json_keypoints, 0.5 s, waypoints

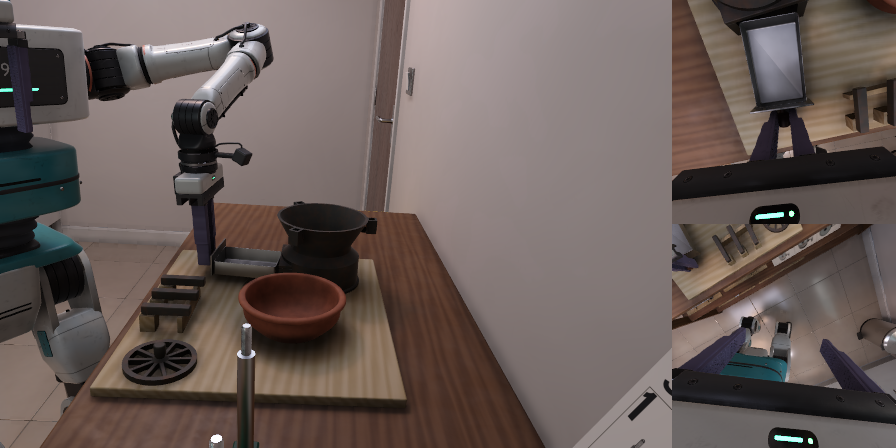R 283 -114 298, 0 0 -100, 0 -100 0, 128. L 393 203 45, 6 4 -100, 50 -87 0, 18. Base. Camera 1084 -424 436, -51 79 -32, 83 56 7
{"right": {"points": [283.1, -113.7, 417.9, 283.0, -39.6, 298.0, 283.0, -187.6, 297.8]}, "left": {"points": [386.5, 198.7, 164.6, 402.6, 186.5, 44.8, 383.6, 219.6, 44.9]}, "base": [0.0, 0.0, 0.000]}

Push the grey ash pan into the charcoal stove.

{"right": {"points": [282.8, -113.9, 417.8, 282.8, -39.7, 297.9, 282.8, -187.7, 297.8]}, "left": {"points": [433.7, 218.4, 163.8, 447.1, 215.8, 44.2, 435.3, 232.4, 44.2]}, "base": [-0.2, 0.0, 0.000]}
